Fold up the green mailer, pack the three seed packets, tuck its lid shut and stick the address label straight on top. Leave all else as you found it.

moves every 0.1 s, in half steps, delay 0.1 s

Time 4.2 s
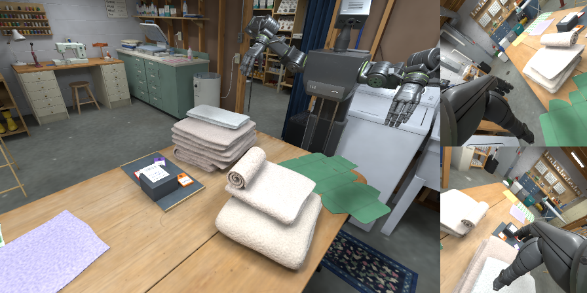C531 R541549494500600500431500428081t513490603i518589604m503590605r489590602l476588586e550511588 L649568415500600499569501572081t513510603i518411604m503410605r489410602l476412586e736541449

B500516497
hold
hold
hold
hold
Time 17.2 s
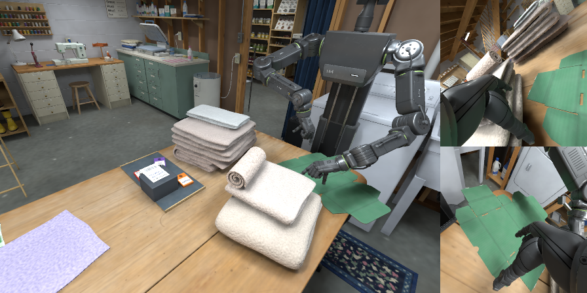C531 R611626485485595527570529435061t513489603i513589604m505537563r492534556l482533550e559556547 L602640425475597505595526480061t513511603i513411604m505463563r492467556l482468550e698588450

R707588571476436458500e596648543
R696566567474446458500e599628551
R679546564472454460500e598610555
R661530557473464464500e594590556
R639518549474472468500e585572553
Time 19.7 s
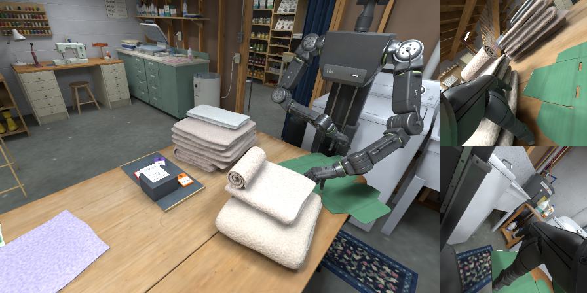C531 R672652505522597496596477481061t513489603i513589604m505537563r492534556l482533550e596599566 L601649425474596506594526480061t513511603i513411604m505463563r492467556l482468550e694590452

R497566496498502500500 L501566506500500500500
R497542494498504500500 L505542507
R496522491 L510522510
R495508487500504500500 L512510510
R494502489500504500500 L516510509
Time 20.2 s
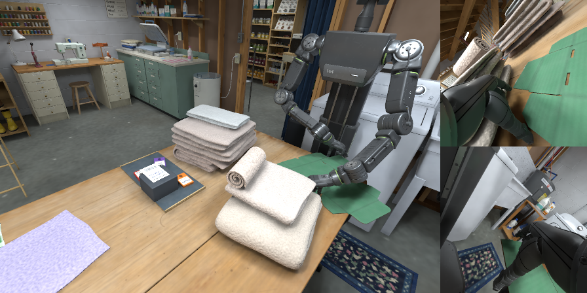C531 R672662504522597495595477479061t513489603i513589604m505537563r492534556l482533550e600600564 L602659426474596506594526480060t511510603i513411604m505463563r492467556l482468550e687591455

R485500505500504500500 L533510504500496500500t503502500
R474502525500506500500 L555510502500492500500t505503499
R463504542500506500500 L573510500500488500500
R458504547500508502500 L580510501500486500500t505506499
R453502543500510502500 L580508503502486500500t504506499
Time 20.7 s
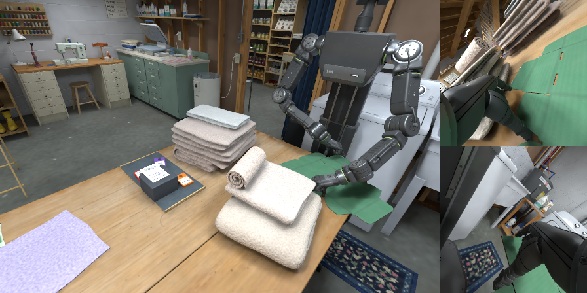C531 R667662506522597495594477476061t513489603i513589604m505537563r492534556l482533550e597599567 L610659426475597504595525484058t512508604i513411604m505463563r492467556l482468550e696593456

R450500538500512500500 L580508505502486500500t504506498
R445498533500516500500 L581510507502488502500t504508498
R444496527500518500500 L579508508500488502500
R441494519500522500500 L578508512500488502500
R437494514500526500500 L576510514500486502500t502506498
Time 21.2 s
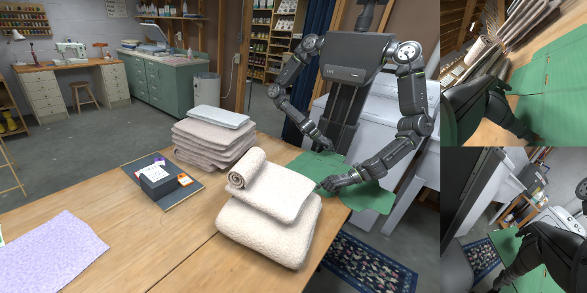C531 R657661513521597493592478467061t513490603i513589604m505537563r492534556l482533550e591596578 L624659427476597502597524492060t514510603i513411604m505463563r492467556l482468550e712594458

R434498508500528500500 L574510517500486502500t501505498
R431500503500532500500 L573508519500486502500
R430502497500534500500 L571508521500488502500t501504499
R427502489500536500500 L568508524500488502500t501503499e570480517
R424504484498536502500t495496499 L564508527500488502500t501502499
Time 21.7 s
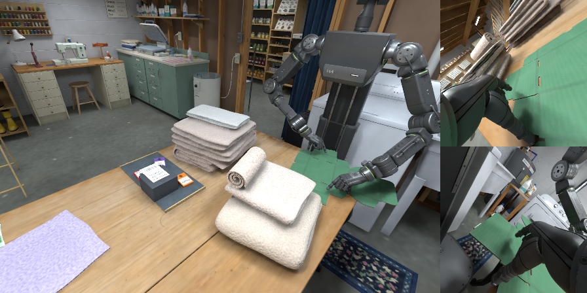C531 R644660514520597489583477449056t519494605i513589604m505537563r492534556l482533550e586592587 L638659429476597499597524501062t513512603i513411604m505463563r492467556l482468550e726592462

R418504477498536502500t490492498 L560508529500490502500
R413506472498536502500t484488497 L557508530502490502500
R410506464498534502500t476484496 L553508531502492502500
R405506459498532502500t468480496 L549508534502492502500t502502500
R406506455496528503500t459480496 L543506535500492502500
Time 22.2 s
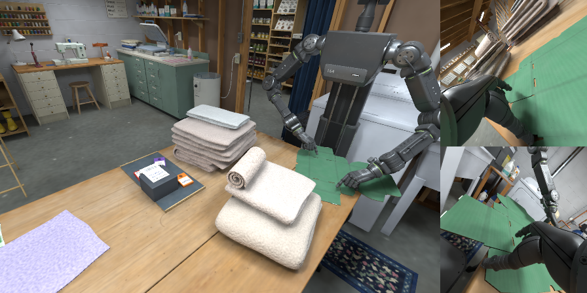C531 R630659510516597485566478428056t534494603i513589604m505537563r492534556l482533550e585589593 L650659435476597498597524508062t512512602i513411604m505463563r492467556l482468550e738588465

R417512457496526501500t475490494 L542506539500492502500t503501500
R424508455496524501500t482497495 L543508543500494502500
R428506452496522501500t488502498 L539508546t506502499
R431504448498520500500t493506501 L536508548
R432502444498518500500t500507504 L530508549500498502500t508503499
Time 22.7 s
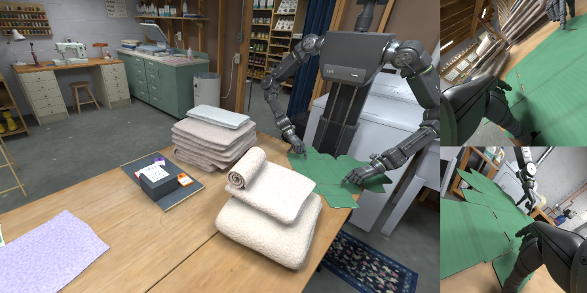C531 R614660501513597482553478418070t499480596i513589604m505537563r492534556l482533550e582588590 L658659441477597497596523512061t510511603i513411604m505463563r492467556l482468550e746584469

R434502441498516500500t504508505 L526506550t508502500
R438502438498514500500t507508505 L522506551500500502500
R439504434498512500500t505509505 L518506554503504504500t509501500
R442506430t505511505 L512506555503506504500t509500499
R446506427498506500500t504512505 L509506557503510504500
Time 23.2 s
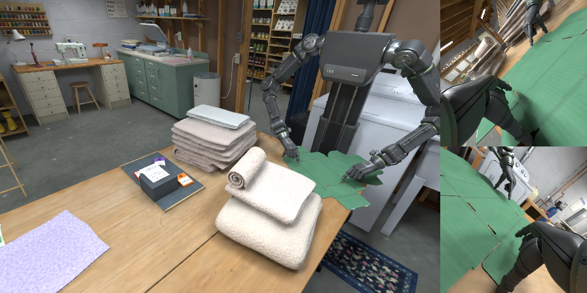C531 R601660489510598480544478413068t507483600i513589604m505537563r492534556l482533550e581589583 L663659449477597496597523511061t507511603i513411604m505463563r492467556l482468550e751582474

R449506426498504500500t503513505 L504506562503512504500t512502499
R453506423t501514505 L500506563503514504500t509500500
R457506423498502498500t500515505 L495504562503516504500t505497501
R462506420 L491504563503520504500t505496501
R466508419t498514504 L487504563503524504500t504495502
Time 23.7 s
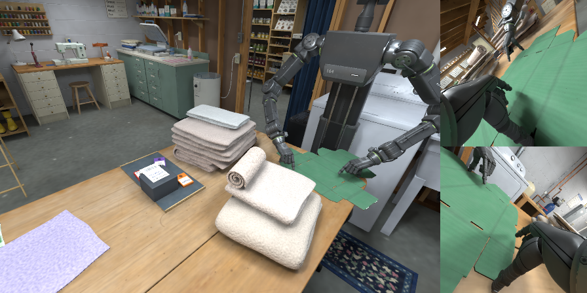C531 R591660475509598481541479411064t514487602i513589604m505537563r492534556l482533550e581590569 L664660460477597499597523502066t511515600i513411604m505463563r492467556l482468550e754581475

R471506420496498499500 L487502561500524502500t506494502e499500496
R472498440496500501500t497514503 L496492542500514502500t506492503e507494507
R475484464 L504478522503502504500t507491504e520488519
R479454484496502501500t497511502 L507448505503494504500t504491503e533476526
R485420495t498502500 L508418500t501495502
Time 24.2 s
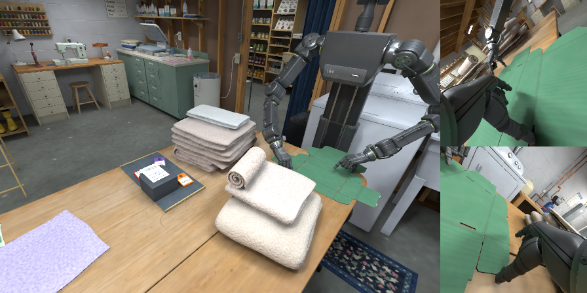C531 R585658462509598481541479411051t512499605i513589604m505537563r492534556l482533550e582589555 L663658468476597502597524492060t515510602i513411604m505463563r492467556l482468550e754580475

R492396500t501492498 L508396500500494500500t499501501
R496392503t501489498 L508392499t499503500
R496420503 L506420499498496500500t500504500
R498456502500502498500 Lt498502499
L502484500t498501500
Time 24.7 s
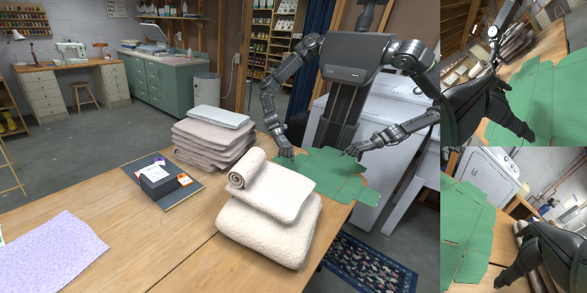C531 R583640462509597479540478411060t512490603i513589604m505537563r492534556l482533550e574584561 L664640467476597501597524496060t515510604i513411604m505463563r492467556l482468550e762574481

hold
R500502500500500500500
R500502502
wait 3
L498504502
hold
hold
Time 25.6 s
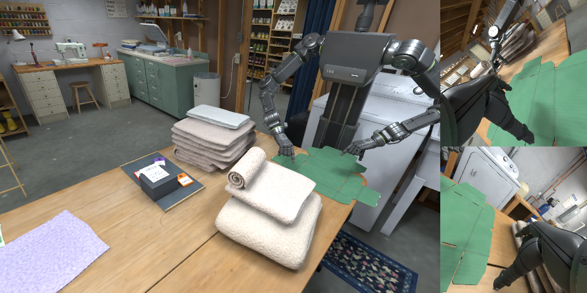C531 R583639462509597480540478411061t512490603i513589604m505537563r492534556l482533550e573583562 L664639467476597501597524496061t513511603i513411604m505463563r492467556l482468550e762573482

hold
R501530518500494500500t500507501i499498501 L477512496499514494500
R503558536500488500500t501510499i500492501 L453524490496526491500e453540456
R501588549500482500500t501513494i500489497 L432532484495538487500e427556436
R501598551500480500500t500513488i500488491 L423534482495542485500
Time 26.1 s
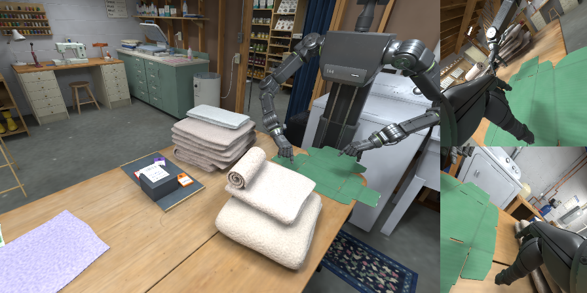C531 R584644465510597480543478412050t513498604i513583606m505537563r492534556l482533550e574584562 L660641467478598502597522488061t513511603i513411604m505463563r492467556l482468550e760576479

R503600540500484500500t500510488i500492489 L421534482495544483500
R507592527500490500500t500511491i500492488 L421534482493544483500
R508576511i501490493 L421534482493544483500
R507562503t500502498i501491496 L423536482493544485500
R504540499t500503500i500497499 L424542484495544485500
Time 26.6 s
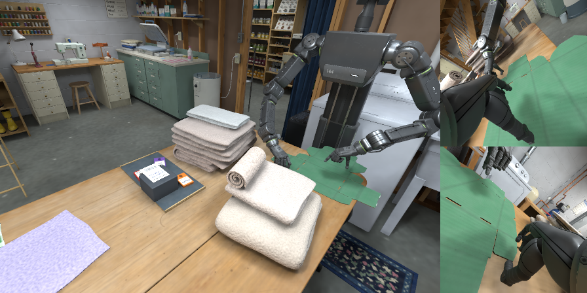C531 R585661471512597481550477416025t513514590i513566592m505537563r492534556l482533550e581590560 L645648463491600502591510460061t513511603i513411604m505463563r492467556l482468550e741587467

Rt500501500i500499500 L426552485495542485500
Rt500506500i500496499m500500498r500500499l500500499 L441562489496534489500
Rt501511498i502490497m500500497r500500497l501500498 L458570492497522493500
Rt501515497i502486495 L478566494497512496500
Rt501499501i500503501m500500501r500500501l500500501 L491556498
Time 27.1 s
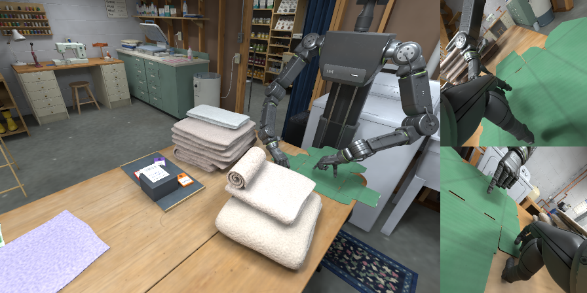C531 R585664471511598481550478416016t513518589i515557589m505537561r492534554l482533549e584591558 L633659460499600501579501439061t513511603i513411604m505463563r492467556l482468550e719594461

Rt501496502r500500502 L500538500
Rt500493502
Rt501493502 L504524499t499497501
Rt502493502
Rt503493502
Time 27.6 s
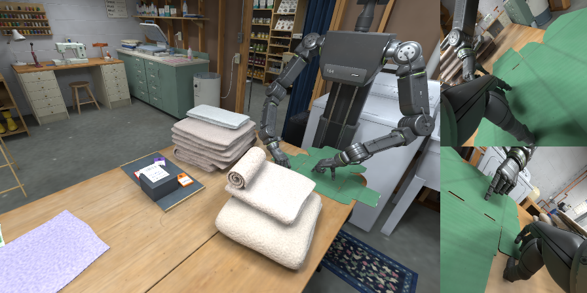C531 R585664470511598481550478417018t512519590i514562591m505537562r492534555l482533550e584591557 L633662460499600500579500438063t513512603i513410604m505463563r492467556l482468550e716595461

Lt499497501
Rt503493502 Lt499496501
Rt503493502
R504512497t504493502 Li500501500
R509512492 Lt499495502
R514512487t504493502
R516512487 Li500502501
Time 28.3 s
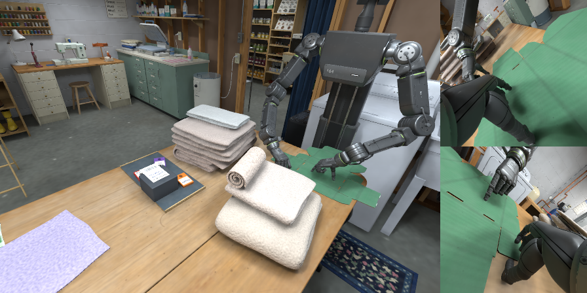C531 R586663470511598481550478416022t512515590i514563591m505537562r492534555l482533550e584591557 L633662460499600500578500438063t513512603i513410603m505463563r492467556l482468550e716595461

R516514487 Lt499494502
R516514487t505499501 Li500502501
R512510490t505500501 Lt499493502
R509504492t505501501 Li500502501
R507498493t505502501
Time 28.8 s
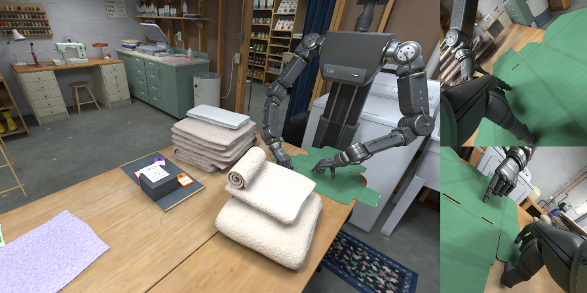C531 R588663468511598482551479416025t513512591i514563591m505537562r492534555l482533550e584591556 L633662460499600500578500438063t513513603i512411604m505463563r492467556l482468550e716595461

R507494493t505503500 Lt498492503
R509488492t505504499e485492509
R509484492t505505499 Lt498491503
R510478490 Lt498491503
R514474487 Lt498490503
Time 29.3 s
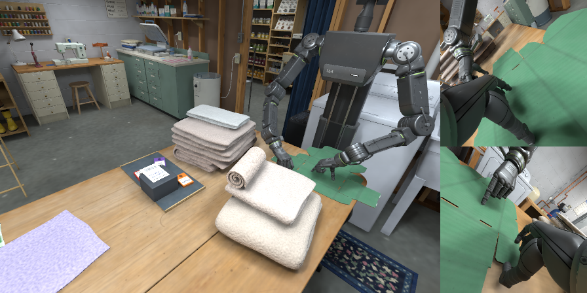C531 R588661468511598481551478417027t514510592i514563591m505537562r492534555l482533550e583590557 L632662460499600500578500438063t513512603i513411604m505463563r492467556l482468550e716595461

R519466480
R527460472 Li500503501
R536460465t502507498 Lt498490503
R534464463t497502499 Lt498489503
R538474462
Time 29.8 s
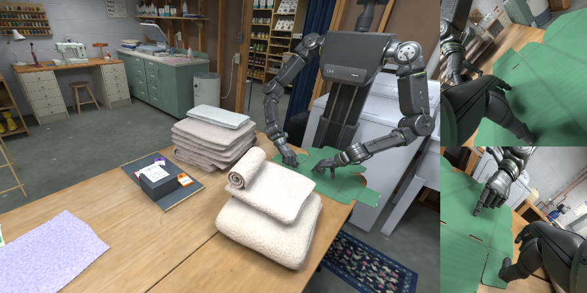C531 R592654464511597481550478417021t517516591i514563591m505537562r492534555l482533550e581588557 L633662460500600500579500438063t513511603i513410603m505463563r492467556l482468550e716595461

R541486458t497500500 L504524499502500500500
R542500455
R544512455 Li500505502
R541524460 Lt498489503
R538534462
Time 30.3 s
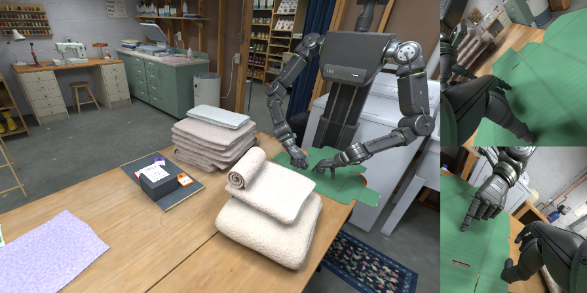C531 R601652456512597481550478416021t514516591i514563591m505537562r492534555l482533550e583588552 L633662460500600500579500438062t513511603i513410603m505463563r492467556l482468550e716595461

R531544470 Li500506502
R526550475
R517554481 Lt497489503
R510554486
R504542491 Li500507502
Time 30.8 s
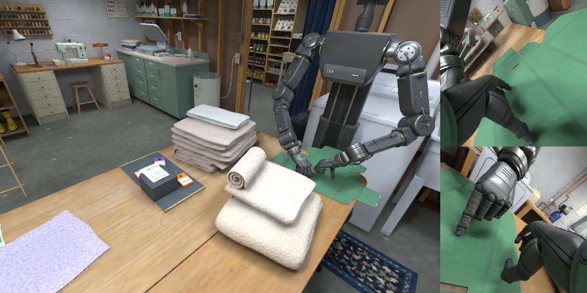C531 R606660451512597481550477417021t514516591i514563591m505537562r492534555l482533550e591591544 L633662460500600500579500438062t513511603i513410603m505463563r492467556l482468550e716595461

hold
hold
L502524500t497488503i500508503
R498510498
Lt498488502
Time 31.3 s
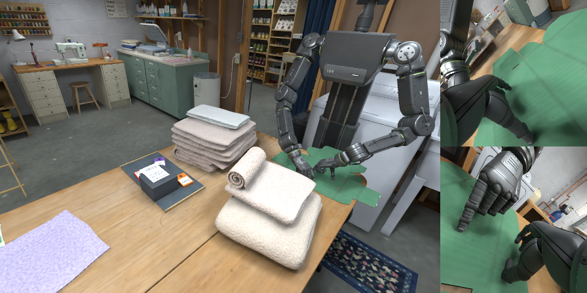C531 R607663451512597481550478416021t513517590i514563591m505537562r492534555l482533550e594591540 L633662460500600500579500438062t512511603i512410603m505463563r492467556l482468550e716595461

Li501508502
R498504498
R494480501
R489452506t500499501e445484535 Li500509503
R479434516 Lt497487503
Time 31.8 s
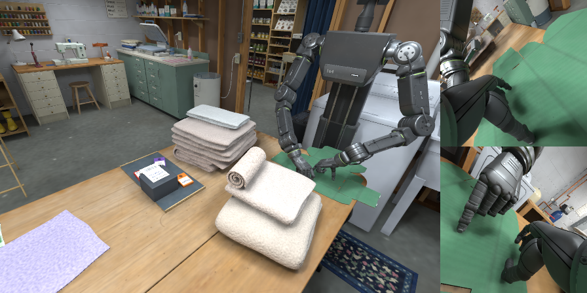C531 R607661451511598481550478416021t514516591i514563591m505537562r492534555l482533550e594591541 L633662460500600500579500438062t513511603i513409603m505463563r492467556l482468550e716595461

R465432531 Li500510503
R445442553 Li500511503
R431448564
R441466554 Lt497486503
R463482531 Li500511503
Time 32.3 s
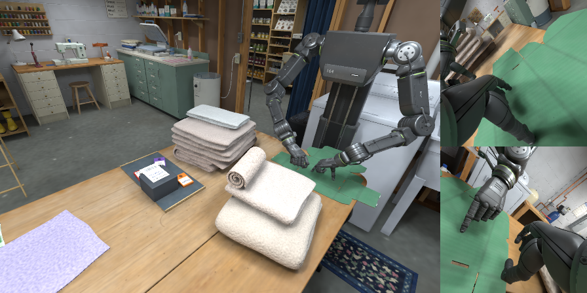C531 R598649459511597481550478416021t513516591i514563591m505537562r492534555l482533550e581587553 L632662460500600500579500438063t513512603i513410603m505463563r492467556l482468550e716595461

Li500512503
Li500513503
Lt497485503
Li500514503
Lt497484503
Lt497484504
R497506494 Lt497483504
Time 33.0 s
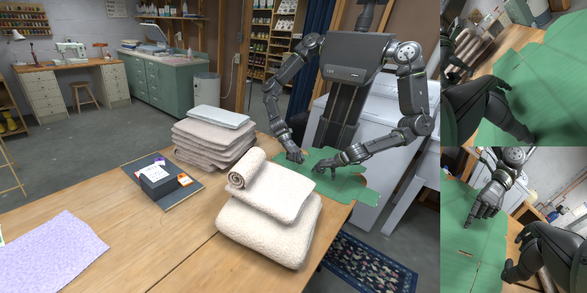C531 R595647462512597481550478416021t513516591i514563591m505537562r492534555l482533550e578586557 L632662460500600500579500438063t513512603i513411603m505463563r492467556l482468550e716595461

hold
hold
hold
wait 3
Lt497483503
hold
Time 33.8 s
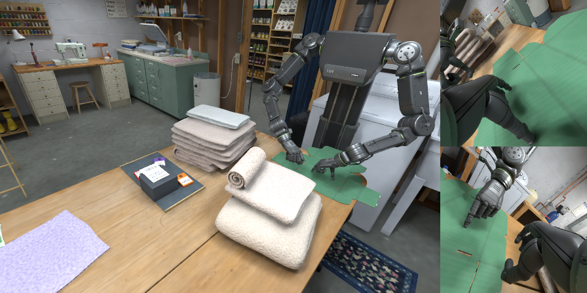C531 R595647461512597481550478416021t513516591i514563591m505537562r492534555l482533550e578586557 L632662460500600500579501438062t513511603i513411603m505463563r492467556l482468550e716595461

hold
R479518516 Lt497482504
R460532534
R442550548
R440562550500498500500 Lt497483503
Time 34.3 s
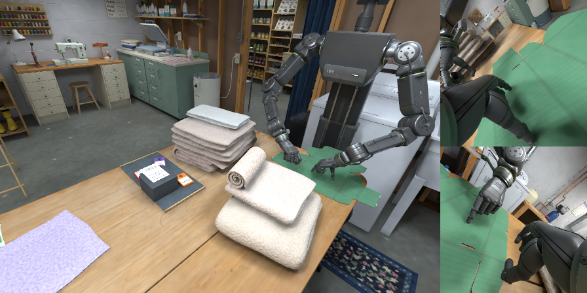C531 R591649464512597481550478416021t513516591i514563591m505537562r492534555l482533550e578586558 L632662460500600500579500438062t513511603i513410603m505463563r492467556l482468550e716595461

R454570537
R473572521
R491566506
R500556498
R507538493
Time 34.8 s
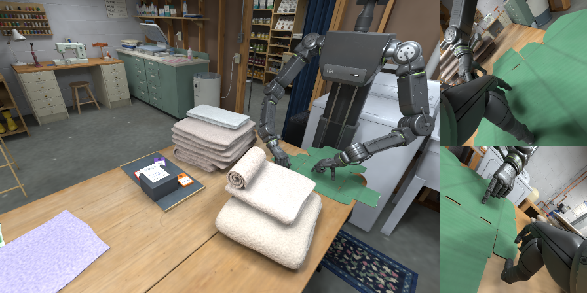C531 R585662470512597481551477417021t513516591i514563591m505537562r492534555l482533550e582590558 L632662460500600500579500438062t512511603i513411603m505463563r492467556l482468550e716595461

R512522486 Lt497483503
R513516483 Lt497484503
R515514481 Lt497485503
R515514483 Lt498486503
R515512485 Lt497487503
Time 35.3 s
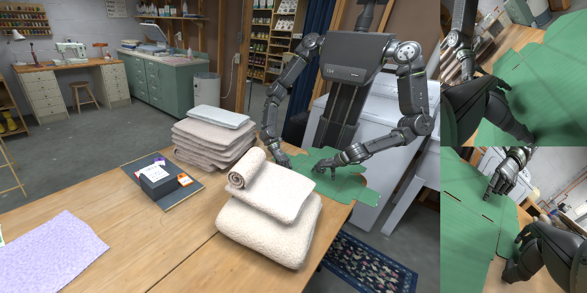C531 R586664468511598481551478417021t513516589i514563591m505537562r492534555l482533550e584590555 L633662460500600500579500438062t512512603i512411603m505463563r492467556l482468550e716595461

R514508485t502500502
R512502488t502501502 Lt498486503
R512498488 Lt498486503i502513503
R510496490t503504501
R510490490
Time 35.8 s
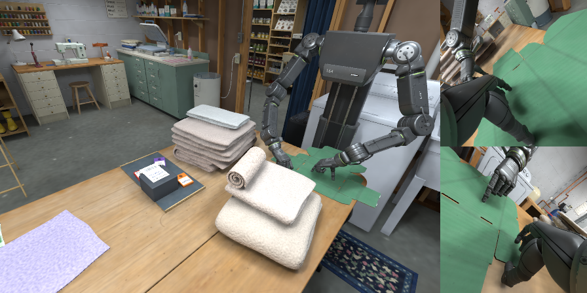C531 R587663468511598481551478417025t512512592i514563591m505537562r492534555l482533550e584590555 L632662460499600501579501438063t512513602i513412604m505463563r492467556l482468550e716595461

R510486490t504507498e483490509
R512480488t505508497 Lt497486503
R516476487t505510496
R523468479t505511496
R529460472t505512496
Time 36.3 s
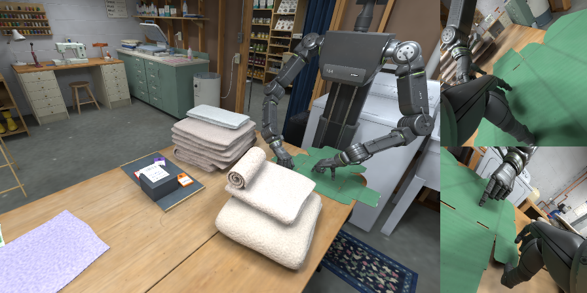C531 R588659467511598481551478417026t512512592i514563591m505537562r492534555l482533550e582589556 L632662460499600501579501438062t513513602i513412604m505463563r492467556l482468550e716595461

R534458465t503507498
R534464465t499498501 Lt497487503
R538474462t497495502
R543486459
R545500457
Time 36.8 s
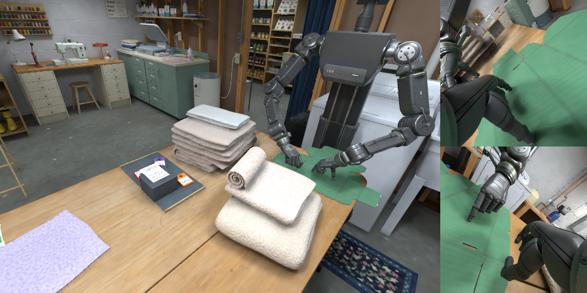C531 R595652460512597481551478417019t515518590i514563591m505537562r492534555l482533550e580587555 L632662460499600501579501438062t513512603i513412604m505463563r492467556l482468550e716595461

R543512457
R541526458
R536534463
R531544468 Lt496488503
R526550475
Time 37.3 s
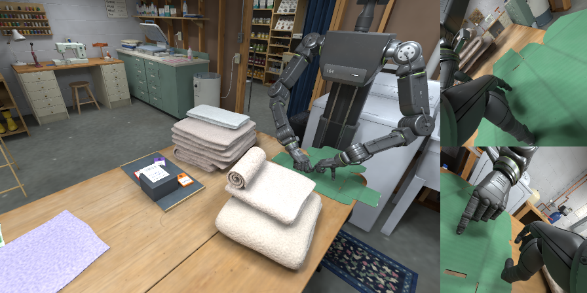C531 R603654453512597481551478417021t514517591i514563591m505537562r492534555l482533550e585589547 L632662460499600501579501438062t513512603i513412604m505463563r492467556l482468550e716595461

R517554481
R510554488
R505542493
hold
hold
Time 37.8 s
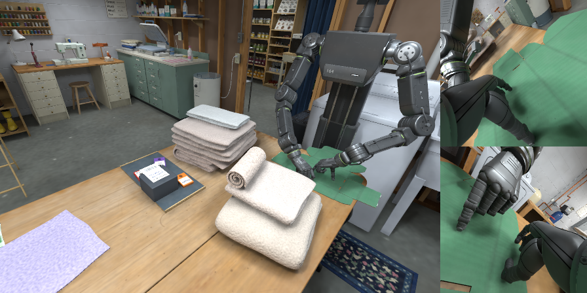C531 R607663450512597481551477417021t514517590i514563591m505537562r492534555l482533550e594590540 L632662460499600501579501438062t513512603i513412604m505463563r492467556l482468550e716595461

hold
hold
Rt500499501
hold
R497506496t500498502
R494480499 Lt497487503
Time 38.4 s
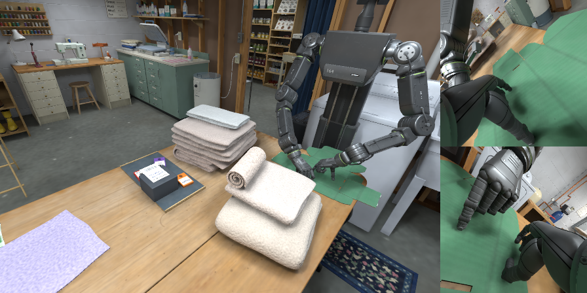C531 R607663450511598481551478417020t513517589i514563591m505537562r492534555l482533550e594590539 L632662460499600501579501438062t512512603i512412604m505463563r492467556l482468550e716595461

R489452504e446486537
R479434516e428480552
R465434533t500500499e424476561
R445442553t500501499
R431450564
